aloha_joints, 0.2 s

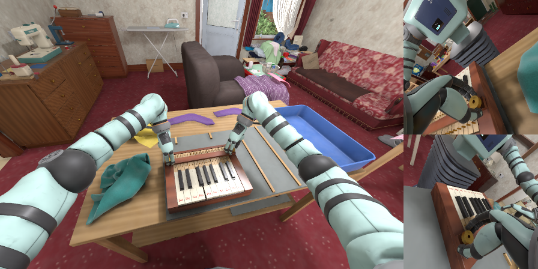R joints 59 43 -23 68 144 -139 -39, 535 -247 88, 0 0 -100, -50 86 0, 32, tips 13 17 104, 20 62 106, 6 62 105. L joints 87 15 -57 40 153 -137 -64, 528 22 90, 0 0 -100, 94 34 0, 23, tips 12 -21 105, 20 -57 106, 6 -55 106. Torso joints 202. Base. Head -12 33. Camera 175 -21 547, 70 -17 -69, -20 -98 4
[1.514, 0.269, -0.996, 0.699, 2.678, -2.394, -1.120, 0.28, 0.012, -0.021, 0.105, 0.020, -0.057, 0.106, 0.006, -0.055, 0.106, 1.030, 0.744, -0.407, 1.178, 2.511, -2.419, -0.677, 0.40, 0.013, 0.017, 0.104, 0.020, 0.062, 0.106, 0.006, 0.062, 0.105, 0.202, 0.000, 0.000, 0.000, -0.209, 0.584]

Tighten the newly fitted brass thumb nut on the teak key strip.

[1.426, 0.391, -0.947, 0.925, 2.527, -2.100, -0.947, 0.41, 0.012, -0.017, 0.105, 0.020, -0.062, 0.106, 0.006, -0.063, 0.105, 1.029, 0.745, -0.408, 1.181, 2.512, -2.419, -0.676, 0.40, 0.013, 0.017, 0.104, 0.020, 0.062, 0.106, 0.006, 0.062, 0.105, 0.202, 0.000, 0.000, 0.000, -0.207, 0.584]
